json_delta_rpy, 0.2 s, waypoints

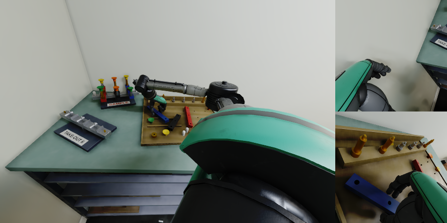R 443 -509 897, -4 5 -100, -25 -97 -4, 39, tips 15 20 124, 23 73 125, 6 74 125, -10 40 66, -21 39 59. L 391 129 1192, 0 0 -100, -100 0 0, 96, tips 15 12 123, 21 -106 124, 4 -106 125, -13 -107 122, -28 -104 102. Base. Head -55 31. Camera 111 -74 1302, 41 -70 -58, -81 -57 11

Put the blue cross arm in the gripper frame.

{"right": {"position": {"x": -0.1, "y": 0.1, "z": 0.0}, "grip": 0.34, "thumb": {"thumb_x": 0.0, "thumb_y": 6.0, "thumb_z": 0.0}, "index": {"index_x": 0.0, "index_y": -4.5, "index_z": 0.0}, "middle": {"middle_x": 0.0, "middle_y": -5.0, "middle_z": 0.0}, "ring": {"ring_x": -0.1, "ring_y": 0.1, "ring_z": -0.3}, "little": {"little_x": 0.8, "little_y": 0.1, "little_z": 0.0}}, "left": {"position": {"x": 0.0, "y": -0.1, "z": 0.0}}}
